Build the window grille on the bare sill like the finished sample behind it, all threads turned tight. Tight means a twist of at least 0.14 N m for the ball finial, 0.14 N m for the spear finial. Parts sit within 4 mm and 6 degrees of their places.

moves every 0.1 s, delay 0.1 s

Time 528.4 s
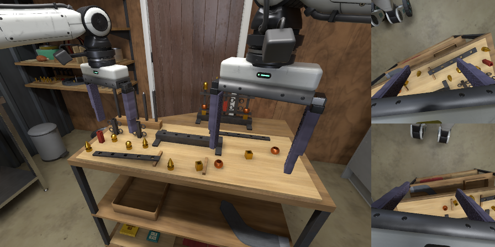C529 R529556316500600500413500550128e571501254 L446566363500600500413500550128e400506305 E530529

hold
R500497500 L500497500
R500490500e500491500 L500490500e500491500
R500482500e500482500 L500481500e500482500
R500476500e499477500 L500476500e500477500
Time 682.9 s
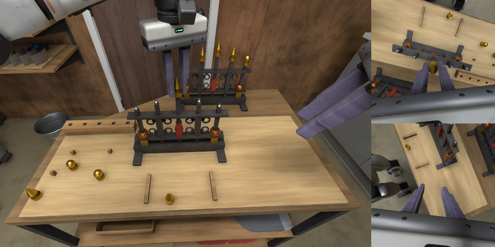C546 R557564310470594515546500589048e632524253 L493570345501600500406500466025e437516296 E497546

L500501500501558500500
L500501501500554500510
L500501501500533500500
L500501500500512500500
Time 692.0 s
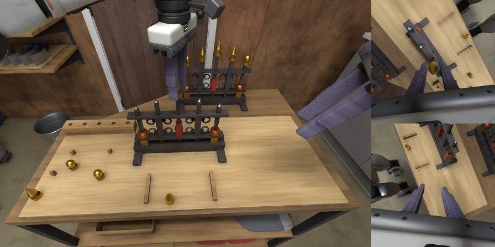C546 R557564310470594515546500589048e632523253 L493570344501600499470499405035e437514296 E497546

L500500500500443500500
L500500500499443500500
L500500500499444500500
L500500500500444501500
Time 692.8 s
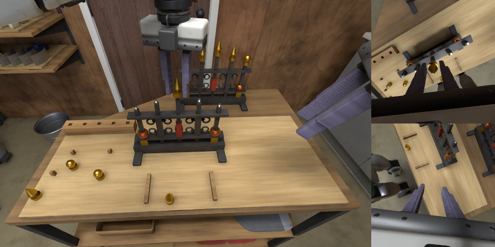C546 R557563310470594515546500589048e632523253 L493570344501600500598499481035e437510294 E497546

L500500500499444500500
L500499500499444500500
L500500500499444500500
L500500500500444501500
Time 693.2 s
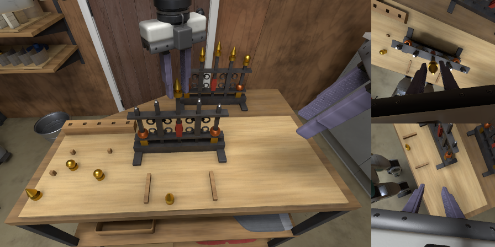C546 R557563310470594515546500589048e632523253 L493570344501600500579499561035e438507293 E497546

L500500500500444501500
L500499500500443500500
L500500499499447500484
L500500500499467500500
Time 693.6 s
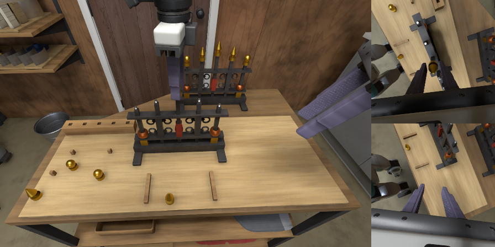C546 R557563310470594515546500589048e632523253 L493570344501600500506500600035e439504292 E497546

L500500500500488500500
hold
hold
hold
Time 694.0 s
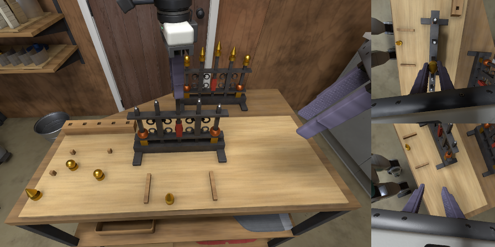C546 R557563310470594515546500589048e632523253 L493570344501600500476500597024e439503291 E497546

L500500500500501500493
L500500500500500500504
L500500500500500500500
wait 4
L500501500
hold
hold
L500501500500524500500e500500500
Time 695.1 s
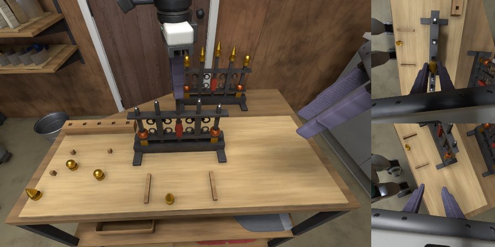C546 R557563310470594515546500589048e632523253 L493570344501600500477500597024e439504291 E497546

L500501500500547500500
L500501500500555500500
L500501500501556500500
L500501500501557500500
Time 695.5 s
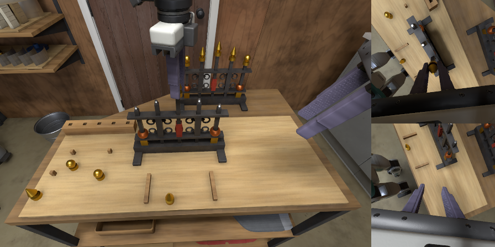C546 R557563310470594515546500589048e632523253 L493570344500600500541500591024e439505292 E497546

L500501501501557500500
L500501501501556499500
L500501501501556499500
L500501501501557499500
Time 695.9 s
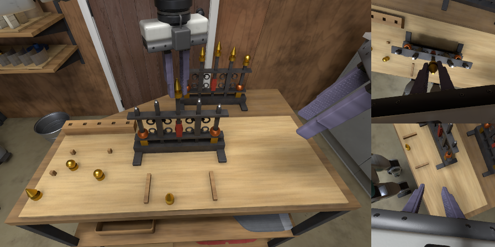C546 R557563310470594515546500589048e632523253 L493570344500600500598500519024e438509294 E497546

L500501501501557499500
L500501501501556499500
L500501501501556499500
L500501500500557500500
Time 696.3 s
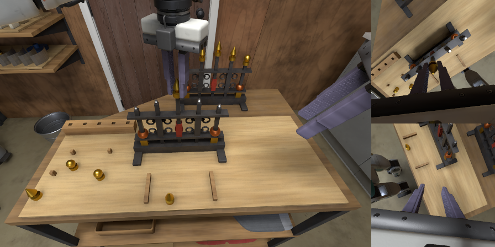C546 R557563310470594515546500589048e632523253 L493570344501600500585500448024e437511295 E497546

L500501500500557500500
L500501500501557500500
L500501500501557499500e499501502
L500501501500556500500
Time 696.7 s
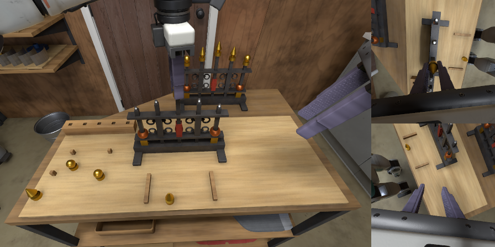C546 R557563310470594515546500589048e632523253 L493570344501600500517500401024e437513295 E497546

L500501501500556500500
L500501500501557499500
L500501500501557499500
L500501500501556500500
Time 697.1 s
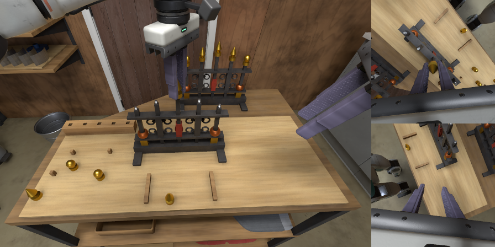C546 R557564310470594515546500589048e632524253 L493570344501600500429500429024e436515296 E497546

L501501501501556500500
L501501501501557499500
L500501501501557499500
L500501500501557499500
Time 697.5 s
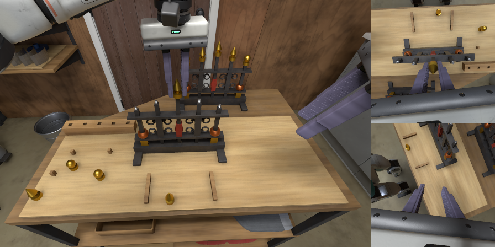C546 R557564310470594515546500589048e632524253 L493570344500600500400500506024e437517297 E497546

L500501500501553499511
L500501500500533499500
hold
L500501500500502500500
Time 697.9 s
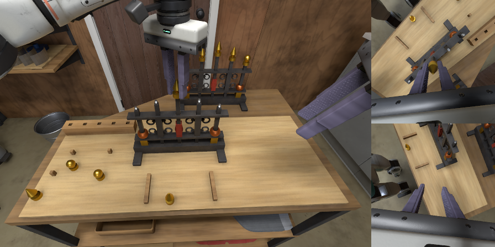C546 R557564310470594515546500589048e632524253 L493570344501600499416501554034e437518297 E497546

L500500501500496500500
L500500501500476500500
L500500500500455500500
L500500500500446500500
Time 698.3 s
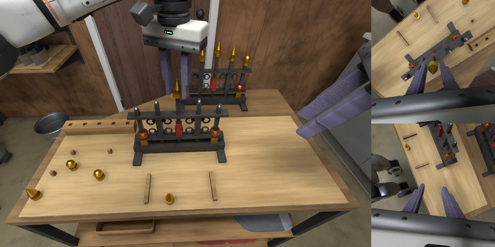C546 R557564310470594515546500589048e632524253 L493571344501600500403501522035e437518297 E497546

L500500500500444500500
L500500500499443500500e500493498
L500500500499443500500
L500499500500444500500
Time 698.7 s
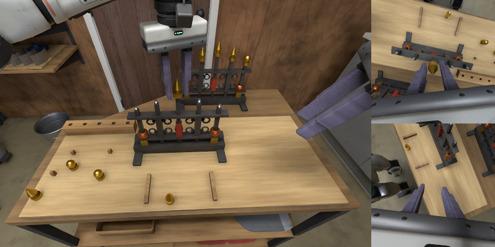C546 R557564310470594515546500589048e632524253 L493571344501600500413500451035e437516296 E497546

L501500500500444500500
L500500501500444499500
L500500501500444500500
L500500500499444500500
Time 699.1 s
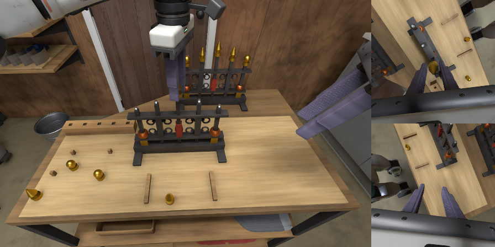C546 R557564310470594515546500589048e632524253 L493571345501600500489500401035e437514296 E497546

L500500500499443500500
L499500500500443500500
L500500500500444500500
L500500500500444500500
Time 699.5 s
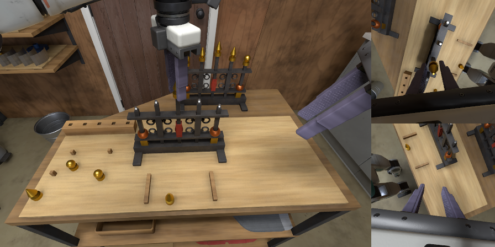C546 R557564310470594515546500589048e632524253 L493571344501600500567500426035e437512295 E497546

L500500500500444500500
L500500500499444500500e502492497
L500500500499443500500
L500500500500443500500
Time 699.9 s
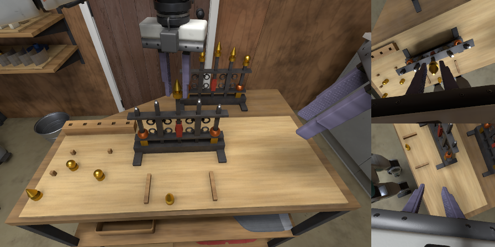C546 R557564310470594515546500589048e632524253 L493571345501600500600499502035e437510294 E497546

L500500500500444500500
L500500500500444500500
L500500500499444500500
L500500500499444500500
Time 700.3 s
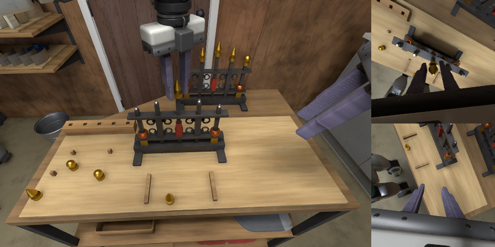C546 R557564310470594515546500589048e632524253 L493571344501600500573499568035e438508293 E497546

L500501501499444500500
L500500500500444500500
L500500500500447500484
L500500500500467500500
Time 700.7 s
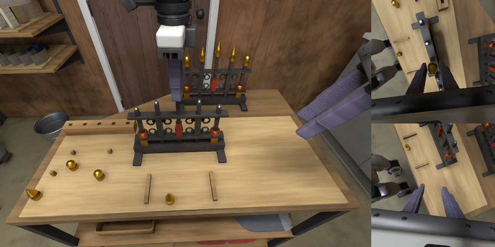C546 R557564310470594515546500589048e632524253 L493571345501600500498500600035e439505292 E497546

L500500500499488500500
hold
L500500500500500500500
L500500500500500500493
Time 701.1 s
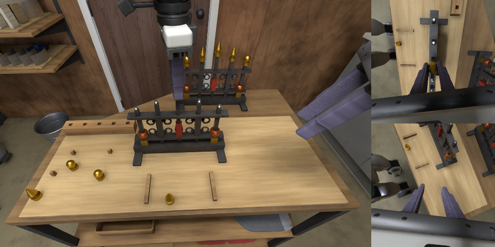C546 R557564310470594515546500589048e632524253 L493571345501600500478501598024e439505292 E497546

hold
L500500500500501500504
hold
hold
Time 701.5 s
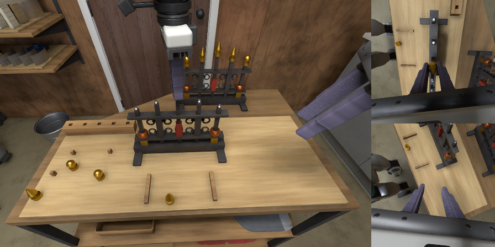C546 R557564310470594515546500589048e632524253 L493571345501600500479500598024e439505292 E497546

L500500500500523500500
L500500500501547500500
L500500500501555500500
L499500501501556500500e498504501
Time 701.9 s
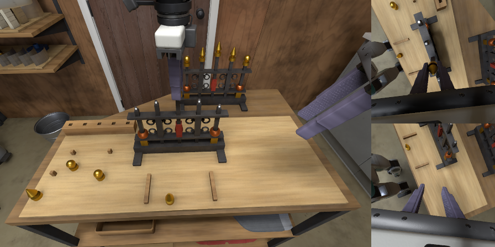C546 R557564310470594515546500589048e632524253 L493571344501600500533500595024e438507293 E497546

L499500501501556500500
L500500501501556500500
L500500501501557499500
L500500500501557499500
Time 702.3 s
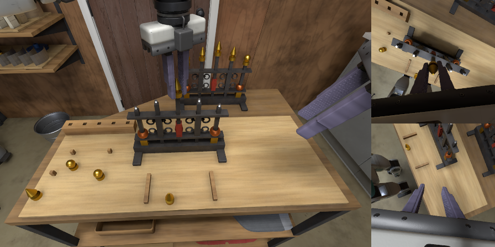C546 R557563310470594515546500589048e632523253 L493571345501600499592500538024e438509294 E497546

L500500500501556499500
L500500500501556499500
L500500501501556499500
L500500501501557499500
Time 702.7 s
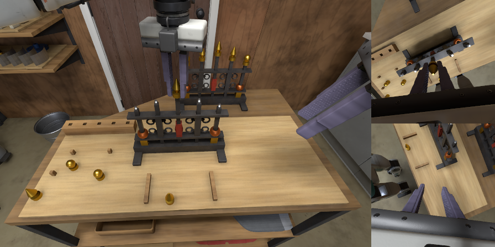C546 R557563310470594515546500589048e632523253 L493571344501600499594499466024e437511295 E497546

L500500500501557499500
L500500500501556500500
L501500500501556500500
L500500500501556499500
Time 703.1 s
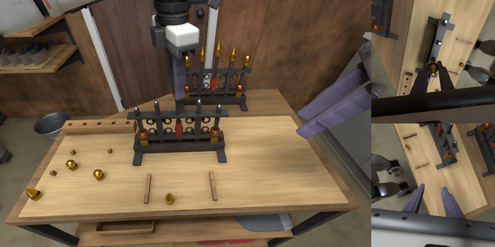C546 R557563310470594515546500589048e632523253 L493571345501600499527499404024e437514296 E497546

L500500500501557499500e499500501
L500500501501557500500
L500500501501556500500
L500500500501556499500
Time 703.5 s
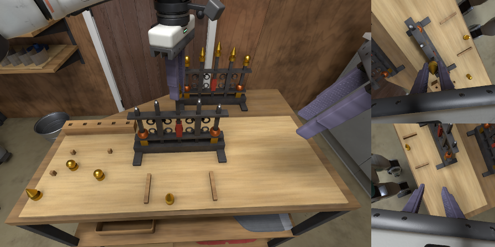C546 R557564310470594515546500589048e632523253 L493571345501600499455500411024e437515296 E497546

L500500500501556499500
L500500500501557500500
L501500501501557500500
L500500501500556500500
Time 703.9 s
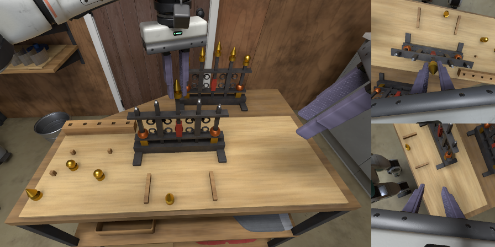C546 R557564310470594515546500589048e632524253 L493571344500600500403500475024e437517296 E497546

L500500501501556499500
L500500500501553499511
L500500500501533500500
L500500500500512500500
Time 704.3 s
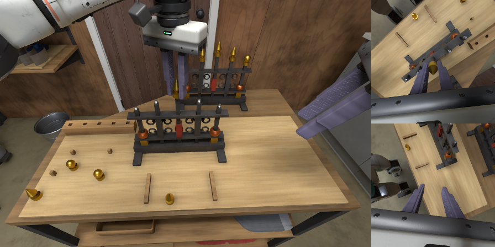C546 R557564310470594515546500589048e632524253 L493571345501600500413501550024e437518297 E497546

hold
L500500500500496500500
L500500500500476500500
L500500500500455500500
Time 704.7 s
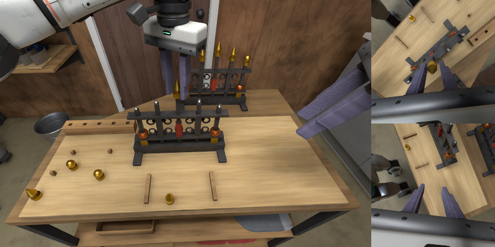C546 R557564310470594515546500589048e632524253 L493571345501600500412501548035e437518297 E497546

L500500500500446500500
L500500500499444500500
L500500500499443500500
L500500500499443500500e500493498
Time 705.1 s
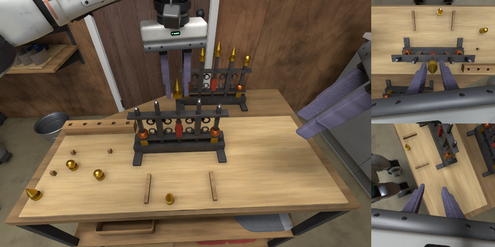C546 R557564310470594515546500589048e632524253 L493571345501600499408500460035e437517297 E497546

L501500500500444500500
L500499500500444500500
L500500500499444500500
L500500500499443500500
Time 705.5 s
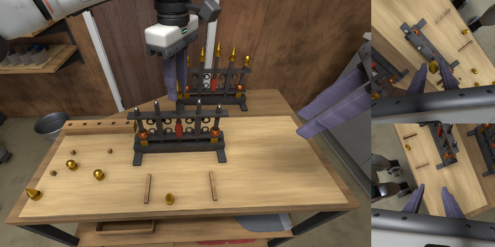C546 R557564310470594515546500589048e632524253 L493571345501600500459500409035e437515296 E497546

L500500500500444500500
L500499500500444500500
L500500500499443500500
L500500500499444500500
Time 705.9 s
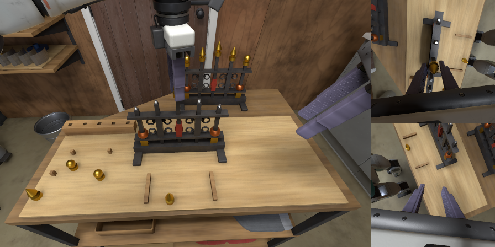C546 R557564310470594515546500589048e632523253 L493571345501600500541499409035e436513295 E497546

L500500500499444500500
L500500500500444500500
L500500500500444501500
L500500500499443501500
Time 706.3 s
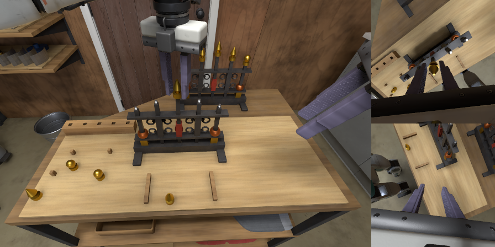C546 R557564310470594515546500589048e632523253 L493571345501600500595499470035e437512295 E497546

L501500500499443500500e502491496
L500499500500444500500
L500499500500444500500
L500500500499444500500
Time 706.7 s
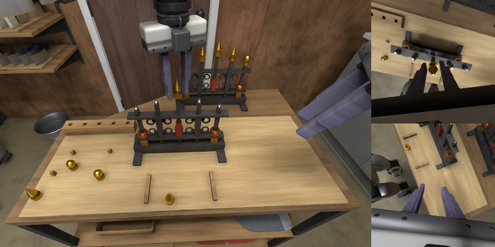C546 R557564310470594515546500589048e632524253 L493571345501600500580499561035e438508293 E497546

L500500500499444500500
L500500500500444501500
L500500500499444501500
L500500500499447500484
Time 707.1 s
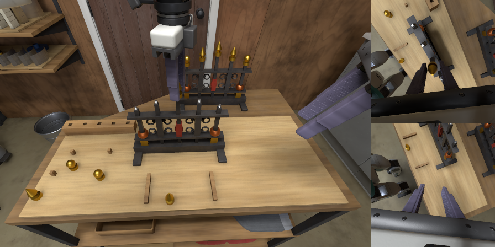C546 R557564310470594515546500589048e632524253 L493571345500600500519500598035e439506293 E497546

L500500500500467500500
L500500500500488500500
hold
L500500500
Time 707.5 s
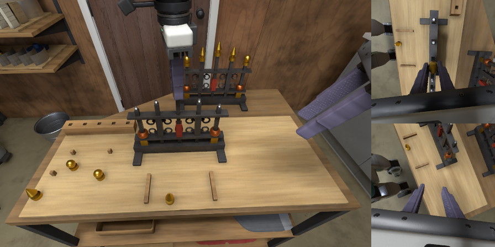C546 R557564310470594515546500589048e632524253 L493571345501600500478501598024e439504292 E497546

hold
L500500500500500500493
hold
L500500500500500500504
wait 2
L499500500500523500500
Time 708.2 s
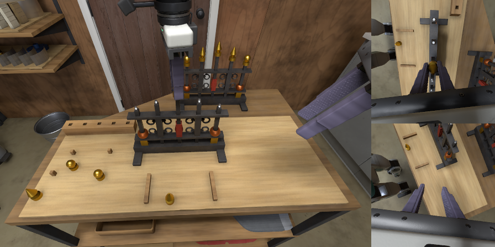C546 R557564310470594515546500589048e632524253 L493571345501600500478500598024e439504292 E497546

L500500500500546500500
L500500500501554500500
L499500500501554499500
L499500500501555499500
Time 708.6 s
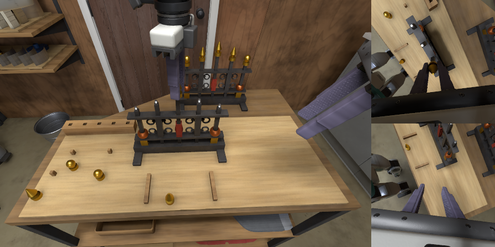C546 R557564310470594515546500589048e632524253 L493571344501600500550500587024e438507293 E497546

L500500501501555500500
L500500501501555500500
L500500500501555500500
L500500500501554499500
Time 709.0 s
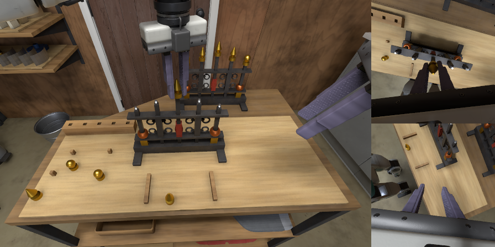C546 R557564310470594515546500589048e632524253 L493571344501600499597499522024e437510294 E497546

L500500500500554499500
L500500501500555500500
L500500500501555500500e500502501
L500500500501555499500
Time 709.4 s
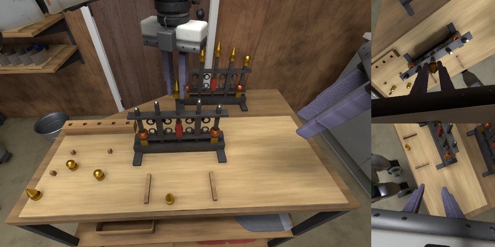C546 R557564310470594515546500589048e632524253 L493571345500600499583499444024e437512295 E497546

L500500500501555499500
L500500500500555499500
L500500500500555500500
L500500500501554500500
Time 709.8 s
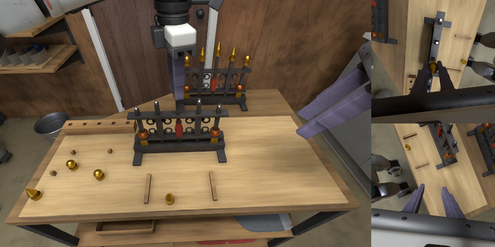C546 R557564310470594515546500589048e632523253 L493571345500600499516499401024e437514296 E497546

L500500500501555499500
L500500501500555499500
L500500501500555500500
L500500500501555500500
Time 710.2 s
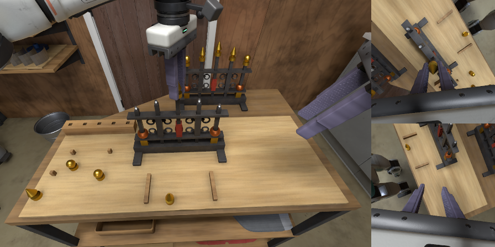C546 R557564310470594515546500589048e632523253 L493571345500600499447499415024e437516296 E497546

L500500500501551499500
L500500500500532499500
L500500500500513500490
L500500500500504500490
